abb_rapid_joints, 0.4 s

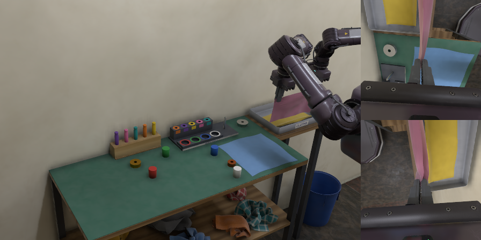R joints 129 25 -126 91 -69 29 60, 553 -151 203, 12 0 -99, 99 4 12, 2. L joints 126 13 -120 86 -70 30 73, 546 59 202, 12 1 -99, -99 -4 -12, 2. Torso joints 663. Base. Camera -758 1285 1038, 76 -43 -49, -47 -88 4
T_ROB_R: MoveAbsJ [129.4,25.2,-125.6,91.2,-69.1,28.6,60.0], vmax, fine, tool0;
T_ROB_R: g_MoveTo 2.5;
T_ROB_L: MoveAbsJ [126.4,12.9,-120.1,86.3,-69.5,29.9,73.1], vmax, fine, tool0;
T_ROB_L: g_MoveTo 2.5;
Set_torso [663.2];
Set_base [0.0,0.0,0.0];

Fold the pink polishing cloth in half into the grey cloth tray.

T_ROB_R: MoveAbsJ [126.2,28.1,-126.1,86.5,-64.2,19.2,54.8], vmax, fine, tool0;
T_ROB_R: g_MoveTo 0.8;
T_ROB_L: MoveAbsJ [124.0,6.1,-122.3,77.6,-64.5,23.4,74.1], vmax, fine, tool0;
T_ROB_L: g_MoveTo 1.4;
Set_base [0.0,0.1,0.0];
